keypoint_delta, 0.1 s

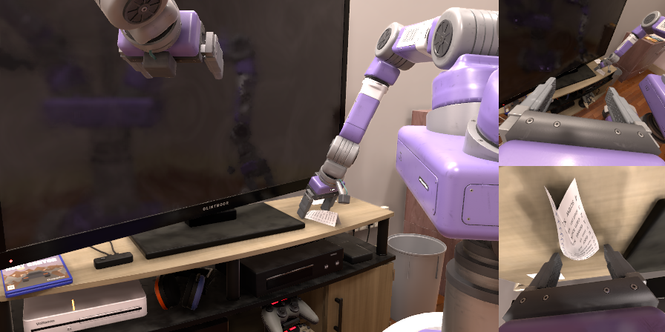R 190 419 1310, -27 87 42, -84 0 -54, 80. L -97 2 689, 12 37 92, 99 1 -13, 94. Camera 911, 0 21 98, 100 0 0

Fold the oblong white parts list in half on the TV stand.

R498500503 L500500500
